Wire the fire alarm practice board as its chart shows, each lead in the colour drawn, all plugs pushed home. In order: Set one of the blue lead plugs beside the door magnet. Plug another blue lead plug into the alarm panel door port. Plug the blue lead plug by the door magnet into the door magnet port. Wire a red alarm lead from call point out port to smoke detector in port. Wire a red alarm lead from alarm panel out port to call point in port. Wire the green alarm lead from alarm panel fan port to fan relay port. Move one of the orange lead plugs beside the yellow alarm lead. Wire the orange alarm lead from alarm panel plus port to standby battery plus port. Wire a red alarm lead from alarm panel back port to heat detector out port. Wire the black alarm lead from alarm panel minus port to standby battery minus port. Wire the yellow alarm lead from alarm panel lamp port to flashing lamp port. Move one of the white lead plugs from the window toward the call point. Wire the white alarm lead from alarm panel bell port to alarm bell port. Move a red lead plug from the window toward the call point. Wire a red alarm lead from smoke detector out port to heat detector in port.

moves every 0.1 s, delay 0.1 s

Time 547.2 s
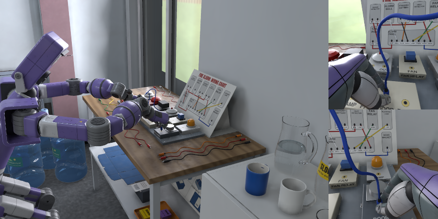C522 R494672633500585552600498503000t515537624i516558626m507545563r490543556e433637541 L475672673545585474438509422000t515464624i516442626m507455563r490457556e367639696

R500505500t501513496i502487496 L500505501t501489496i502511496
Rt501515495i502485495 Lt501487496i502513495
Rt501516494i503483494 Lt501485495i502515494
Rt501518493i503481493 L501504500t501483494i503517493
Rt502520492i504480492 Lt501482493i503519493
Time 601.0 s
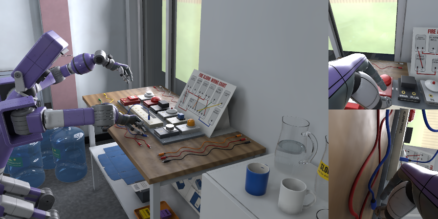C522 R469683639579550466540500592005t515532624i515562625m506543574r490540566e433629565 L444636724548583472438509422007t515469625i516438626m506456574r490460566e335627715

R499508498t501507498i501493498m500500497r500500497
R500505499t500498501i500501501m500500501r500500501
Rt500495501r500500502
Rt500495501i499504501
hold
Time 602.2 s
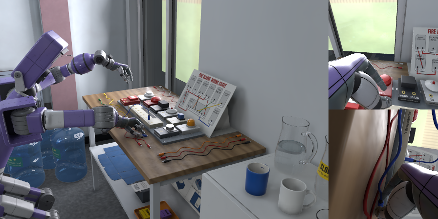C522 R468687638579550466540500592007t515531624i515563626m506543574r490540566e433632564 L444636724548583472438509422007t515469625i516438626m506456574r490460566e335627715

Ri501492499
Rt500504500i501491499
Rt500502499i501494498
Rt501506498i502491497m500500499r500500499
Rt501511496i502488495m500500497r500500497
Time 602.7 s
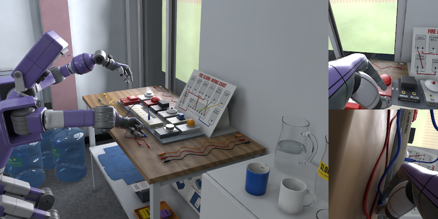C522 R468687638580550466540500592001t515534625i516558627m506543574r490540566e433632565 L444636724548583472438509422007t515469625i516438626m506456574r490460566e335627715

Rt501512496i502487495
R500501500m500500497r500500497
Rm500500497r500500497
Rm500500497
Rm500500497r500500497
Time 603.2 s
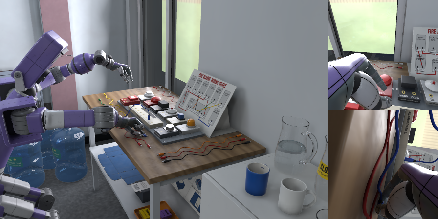C522 R469687638580550466540500592000t515536624i516557626m507544571r490540562e433632565 L444636724548583472438509422007t515469625i516438626m506456574r490460566e335627715

hold
R500498500t502515495i503483494m500500497r500501497
R500492500t502518494i503481493m500500497
R500483500501500501500t502516494i503482493m500500497r500501498e500487497
R501473500502501501500t502511497i502488496m500501497r500501498e500483495
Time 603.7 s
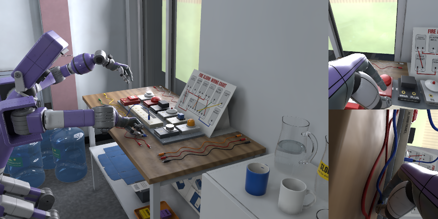C522 R468686638579550466540500592000t515536624i516557626m507544566r490541557e433631564 L444637724548583472438509422007t515469625i516438626m506456574r490460566e335627715

R502470500504503503500t501508498i501491497r500501499e500484493
R504473499508506506500r500501499e500488492
R505478499512508508500t501509497r500501500e500492493
R506484498513509509500
R507486498514510510500
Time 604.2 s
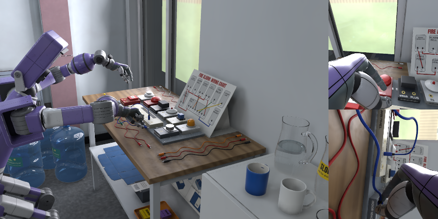C522 R470673638572560466547493588001t515535624i516557626m507545563r490543556e433624561 L444636724548583472438509422007t515469625i516438626m506456574r490460566e335627715

R507486498515510510500
R506487498515510509500
R506486498515510510500
R507487498514509510500
R507487497514509509500e500498492
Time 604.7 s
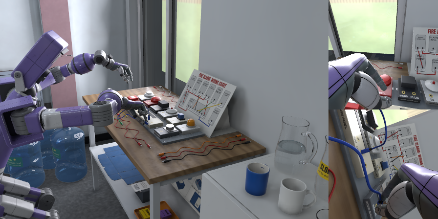C522 R472666637554580474564481574001t515535624i516557626m507545563r490543556e433624556 L444636724548583472438509422007t515469625i516438626m506456574r490460566e335627715

R506487497514509509500e500497493
R506486497514510510500e500499493
R507487497515510510500e500501493
R507488497515510510500e500501493
R508490496514509510500e500502493
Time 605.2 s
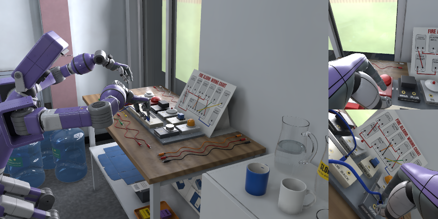C522 R475660637536592487578477558001t515535624i516557626m507545563r490543556e433624552 L444637724548583472438509422007t515469625i516438626m506456574r490460566e335627715

R511491495514509510500e500503493
R513493495514509509500e500504492
R515497494514510509500e500506492
R517498493515510510500e500507492
R518498493515510510500e499505490
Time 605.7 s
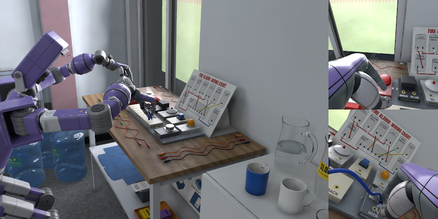C522 R480656635517598510592481535001t515535624i516557626m507545563r490543556e433626548 L444637724548583472438509422007t515469625i516438626m506456574r490460566e335627715

R518499492515510509500
R518499493514509509500
R517500493514509509500
R517501493514509510500
R515505494513509509500
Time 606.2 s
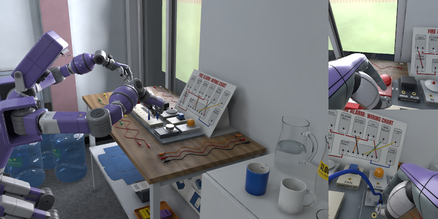C522 R488655632504595532598490516001t515535624i516557626m507545563r490543556e433629544 L444636724548583472438509422007t515469625i516438626m506456574r490460566e335627715

R511512496509507506500
R507518497506504503500
R503518498
R501513500
R500506500500500500500
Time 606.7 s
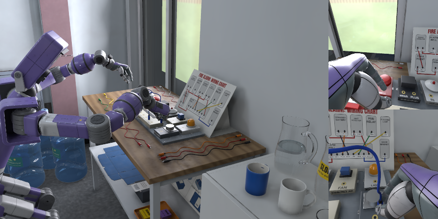C522 R494661630498588548600500503001t515535624i516557626m507545563r490543556e433635542 L444637724548583472438509422007t515469625i516438626m506456574r490460566e335627715

hold
hold
hold
R500506504
R500512507t502510497
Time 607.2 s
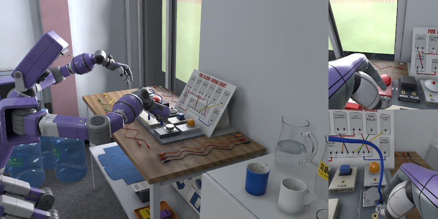C522 R494662630498588548600500503001t515535624i516557626m507545563r490543556e433636542 L444636724548583472438509422007t515469625i516438626m506456574r490460566e335627715

R500515507
R500514506500500499500e500503503
R500511503
R500507501
R500505500
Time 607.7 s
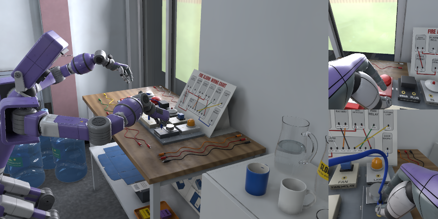C522 R494669633499588548600500503001t515535624i516557626m507545563r490543556e433638544 L444636724548583472438509422007t515469625i516438626m506456574r490460566e335627715

hold
hold
hold
hold
hold
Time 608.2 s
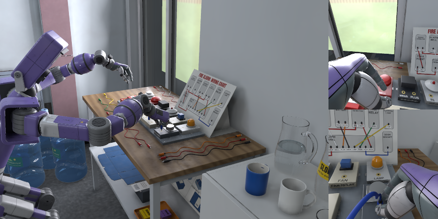C522 R494670633499588548600500503001t515535624i516557626m507545563r490543556e433638544 L444636724548583472438509422007t515469625i516438626m506456574r490460566e335627715

hold
hold
hold
hold
hold
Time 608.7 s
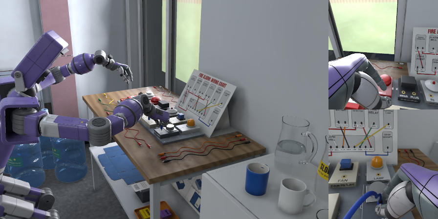C522 R494670633499588548600500503001t515535624i516557626m507545563r490543556e433638544 L444636724548583472438509422007t515469625i516438626m506456574r490460566e335627715

hold
hold
R500501500
R500502500
R500504500501500501500
R500504500
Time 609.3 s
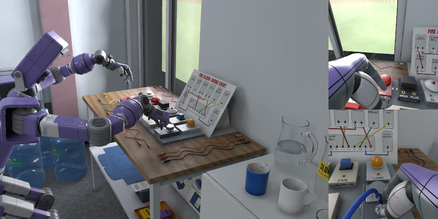C522 R494671633499588548600500503001t515535624i516557626m507545563r490543556e433639544 L444636724548583472438509422007t515469625i516438626m506456574r490460566e335627715

R500504500
R500505500
R500505500t501511497
R500505500t501513496i502488496
Rt501515495i502486495
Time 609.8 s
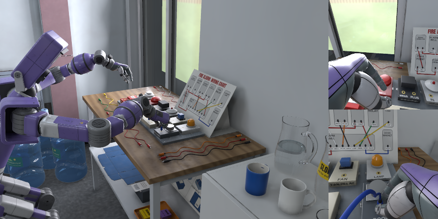C522 R494672633498587549600500503000t516535624i516557626m507545563r490543556e433639544 L443636724548583472438509422007t515469625i516438626m506456574r490460566e335627715

Rt502517494i503484494
Rt501519493i503482493
Rt502520492i504480492
hold
Ri501479491
Rt502518493i494479490
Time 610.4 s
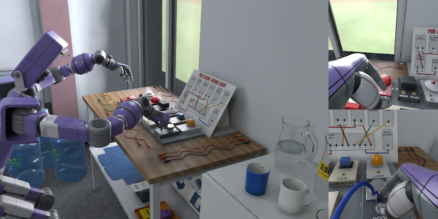C522 R494672633498587549600500503000t516537623i523556626m507545563r490543556e433640544 L443636724548583472438509422007t515469625i516438626m506456574r490460566e335627715

Rt505517494
Ri503480491
hold
hold
Ri503482493
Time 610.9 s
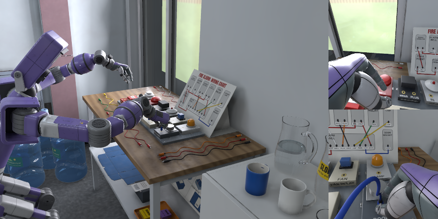C522 R494672634498587549600500503000t515535624i516556625m507545563r490543556e433640544 L444636724548583472438509422007t515469625i516438626m506456574r490460566e335627715

hold
hold
hold
hold
R500505499501500500500
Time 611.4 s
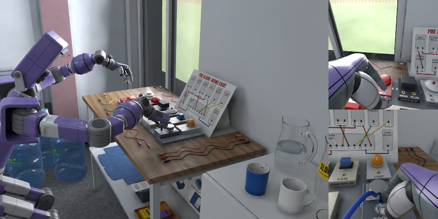C522 R494672634498587549600500503000t516536624i516557626m507545563r490543556e433640544 L444636724548583472438509422007t515469625i516438626m506456574r490460566e335627715

R500507498503500500500t504523490i504478490
R499509498t504524490i505477490
R499511500
R499512501t502523491
R499513500
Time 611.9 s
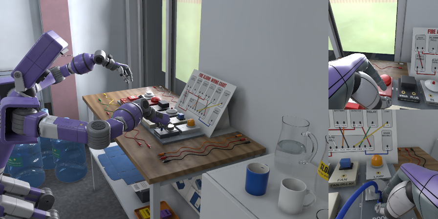C522 R495673633499585552600499503000t518537624i516557626m507545563r490543556e432641542 L443636724548583472438509422007t515469625i516438626m506456574r490460566e335627715

R499513500
R499512500
R499508500
R499504500
R499503500t500523490i505476489
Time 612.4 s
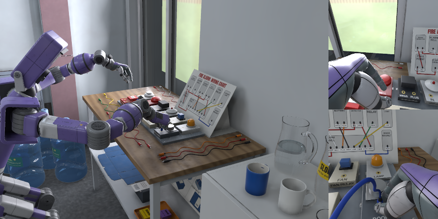C522 R495673633499585552600499503000t518537624i516557626m507545563r490543556e432641542 L443636724548583472438509422007t515469625i516438626m506456574r490460566e335627715

hold
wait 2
R500502500500500500500t500512496i502487496
R500500500t501500500i500499500
Rt500499500i500501500
Rt500499500i500501500
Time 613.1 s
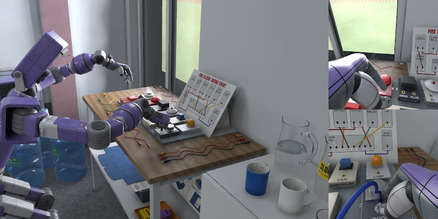C522 R494673633499585552600499503001t517535624i516558626m507545563r490543556e432641542 L444636724548583472438509422007t515469625i516438626m506456574r490460566e335627715

Rt500499499i500502499
R500500500500500501500t500498500i500502500
R499500500499500501500t500497500i499503500
R499499501498500500500
Rt500499500m500499503r500499503
Rt499500500i500501499m500500504r500499505
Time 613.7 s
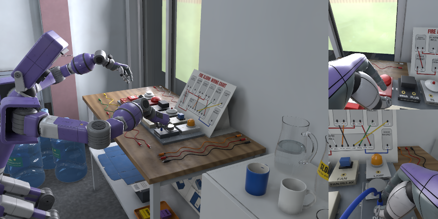C522 R494673633498586551600500503007t517532624i515562626m507545563r490543556e432641542 L444636724548583472438509422007t515469625i516438626m506456574r490460566e335627715

Rt498500500m500497506r500499505
Rm500499507r500499505
R500499500m500500504r500499505
R500496500i500499500m499501504r500499504
R500493500r500499502
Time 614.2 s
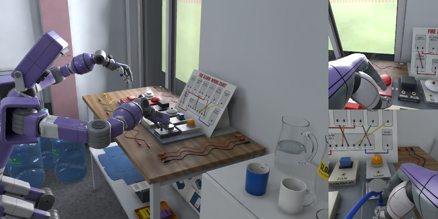C522 R494673633498586550600500503006t515531624i515563625m507543571r490541564e432641543 L444636724548583472438509422007t515469625i516438626m506456574r490460566e335627715

R501491501
R501492501m500501501
hold
R500499500
Rm500500501
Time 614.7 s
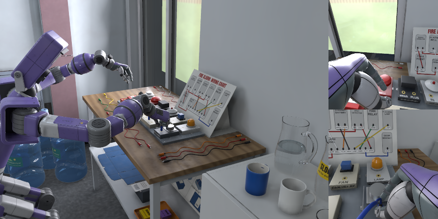C522 R494669633498586550600500503006t515531624i515562625m506544574r490540566e433639543 L444636724548583472438509422007t515469625i516438626m506456574r490460566e335627715

hold
Rt500502500i500498500
Rt500504500i501496500
hold
Rt499504500i500496500
Rt500503500i500496500
Rt500503500i500496500
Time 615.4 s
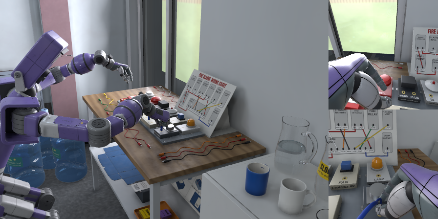C522 R494669633498586550600500503000t515535624i516558625m506544574r490540566e433639543 L444636724548583472438509422007t515469625i516438626m506456574r490460566e335627715

Rt500504500i500495500
Rt500501500i500498500
R500500500t500507498i501493497m500500499r500500499
Rt501512496i502488495m500500497r500500497
Rt501513496i502487496
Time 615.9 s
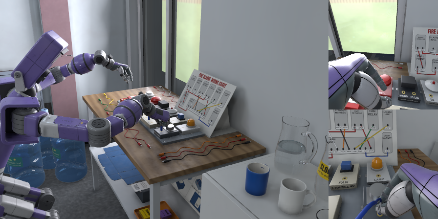C522 R494669633498586550600500503000t515537625i516555626m506544574r490540566e433639543 L444636724548583472438509422007t515469625i516438626m506456574r490460566e335627715

Ri502487496m500500497r500500497
Rm500500497r500500497
Rt501513496m500500497
Rm500500497r500501497
hold
Rm500500497r500501497
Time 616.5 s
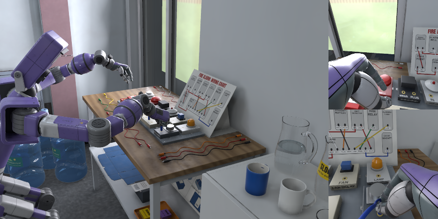C522 R494669633498586550600500503000t515537625i516553626m506544568r490541560e433639543 L444636724548583472438509422007t515469625i516438626m506456574r490460566e335627715

Rt501516494i502486494m500500497
R500502500t502517494i503484493m500500497r500501498
R499504500t502518494m500501498
R499506500i503483493m500501498r500501499
R500508500
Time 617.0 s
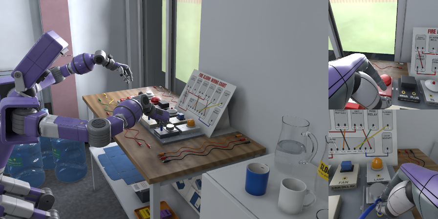C522 R494669633499586551600500503000t515538624i516554626m506544564r490542556e433639543 L444636724548583472438509422007t515469625i516438626m506456574r490460566e335627715

R500510500
R500512500499500500500
R500515500e500502500
R501516500
R501513500
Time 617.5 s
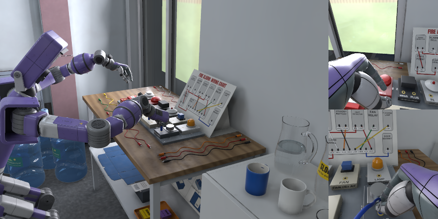C522 R494670634499586551600499503000t516538625i517554626m506545563r490543556e433640543 L443636724548583472438509422007t515469625i516438626m506456574r490460566e335627715

hold
hold
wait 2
R500511500t500515494i502485494m500500501r500500501
R500510500t500506497i501494497m500498503r500499504
R500508500499500501500t499497499i499505499m500498508r500500507
